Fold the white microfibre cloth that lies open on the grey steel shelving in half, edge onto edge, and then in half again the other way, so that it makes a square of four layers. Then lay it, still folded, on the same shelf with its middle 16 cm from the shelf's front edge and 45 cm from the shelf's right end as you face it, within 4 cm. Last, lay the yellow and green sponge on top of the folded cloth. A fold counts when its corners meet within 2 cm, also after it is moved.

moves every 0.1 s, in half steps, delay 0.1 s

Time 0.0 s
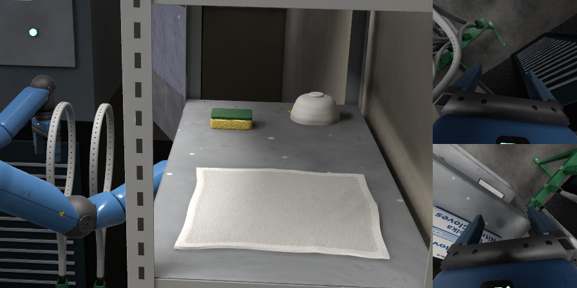C520 R480720658500600500433500574094e421674604 L366703769500600500433500574094e331669702

hold
L500498500
Re498494499 L500492500e500492500
R500500500e498488499 L500484500e500484500
Re497482498 L500476500e500478500
Re497476498 L500472497e500474500
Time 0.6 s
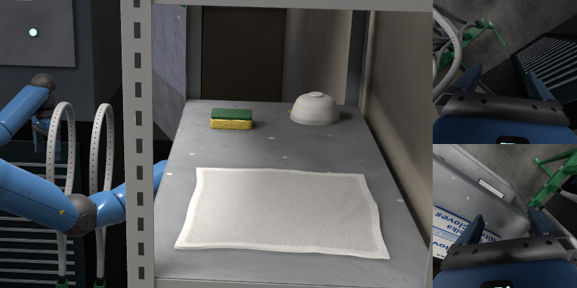C520 R480720658500600500433500574094e421672604 L366701770500600500433500574094e331668702

R498500499e497470498 L500468497e498468499
Re497466498 L498464499e500464500
Re498464499 L500462500e500460500
Re498462499 L500460500e500460500
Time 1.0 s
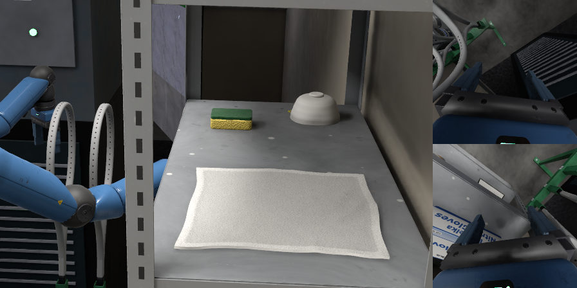C520 R480720658500600500433500574094e421666604 L366694769500600500433500574094e331661702

Re500462500 L500460500e500460500
Re500462500 L498462499e500462500
R500498500e502464501 L498466499e500466500
Re502466501 L500468500e500470500
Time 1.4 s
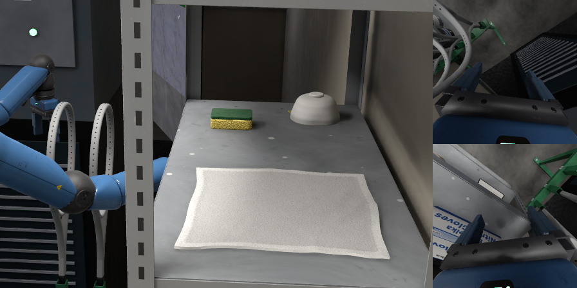C520 R480720658500600500433500574094e421655604 L366684769500600500433500574094e331650702

Re502472501 L500474500e500474500
Re502478501 L500480500e500480500
R500498500 L500486500e500486500
hold
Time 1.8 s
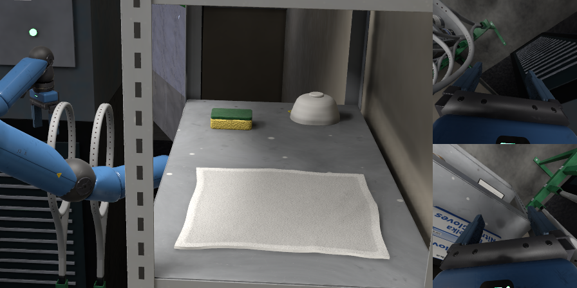C520 R480720658500600500433500574094e421650604 L366679769500600500433500574094e331645702

hold
hold
hold
R490490493510510503500 L501486508503494485500
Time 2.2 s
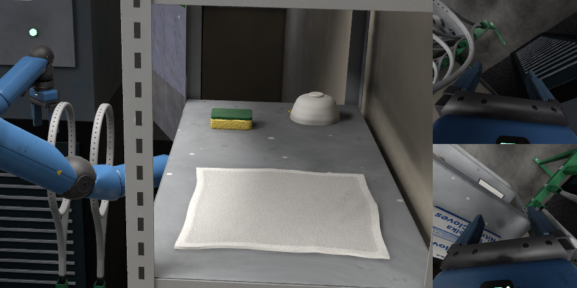C520 R480720658500600500433500574094e421650604 L366679770500600500433500574094e331645702

R479480487518520506500 L504472518506488472500
R471476481522524507500 L503464517505484466500
R471472479524526505500 L501460513504484464500
R468468476524526508500 L500456510503484465500
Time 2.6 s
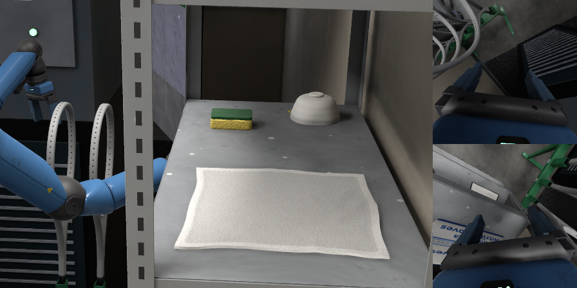C520 R476716655498599514445487582094e416659597 L367673773520598504427512567094e326647703

R466464475524526508500 L501450506500484466500
R467462473525526506500 L503446500499484467500
R469460472527526507500 L502444494498484469500
R471454469526526509500 L505438486495486469500
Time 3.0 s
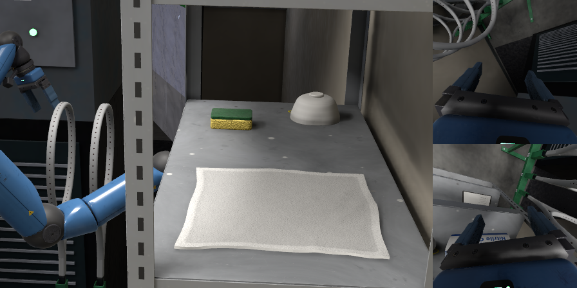C520 R468708650498594533463469587094e408670586 L367662774544590508425531558094e320650704

R472450467526526509500 L507436480493486470500
R473444465526526509500 L513436475491486471500
R476438465527526510500 L521436468490486473500
R482434464526526512500 L531438461488488476500
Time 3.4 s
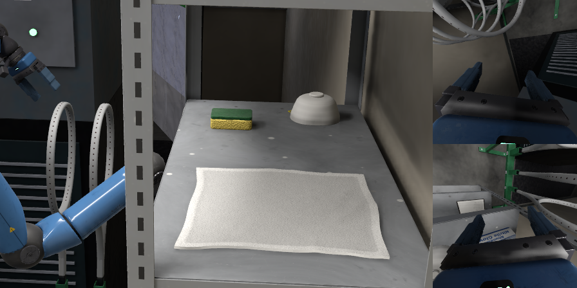C520 R461694641502584554485447583094e397678573 L370646768563577510429553546094e316652703

R486432462525526513500 L540440455487488478500
R488428462525524513500 L547442450484488481500
R490424460525524513500 L550444445481490481500
R491422458525524513500 L555446439480492483500
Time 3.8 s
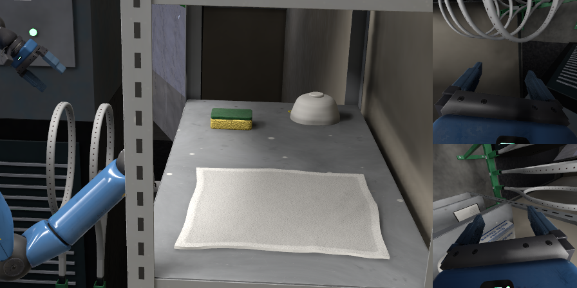C520 R459680634506574567504433574094e394680568 L378635759572568508434566534094e318652702

R491420458525524513500 L559450434478492486500
R494420458525524513500 L562454429477492488500
R496420455525524513500 L566458424476494489500
R499422454525524513500 L568464418475494494500
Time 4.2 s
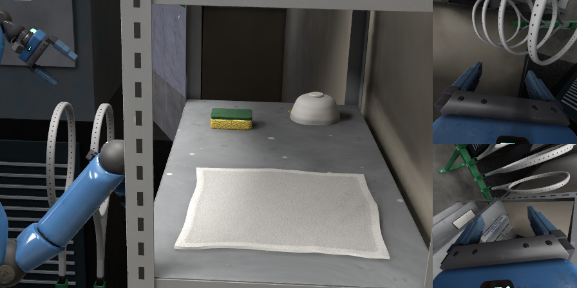C520 R457663625513561578524421557094e392681563 L392624743579562502439577518094e324652700

R500422456525524513500 L569470417474496495500
R505424456524524515500 L567474415474496495500
R506428455522524514500 L566474414472496497500
R509430454522524514500 L564476413473498500500
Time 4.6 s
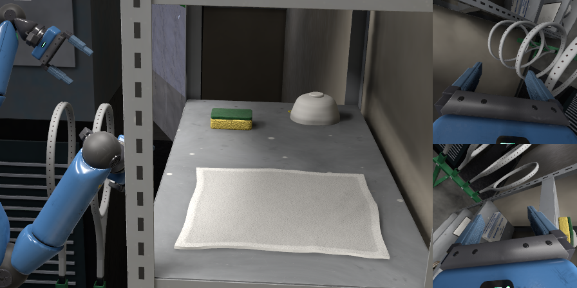C520 R457644613524546585543416533094e395680559 L408617722581558491441581497094e337651693

R510432456522524514500 L561478411473500500500
R514438453522524514500 L560480408473498500500
R518442451522524514500 L560480408472498501500
R524446451521524515500 L559480407472500504500
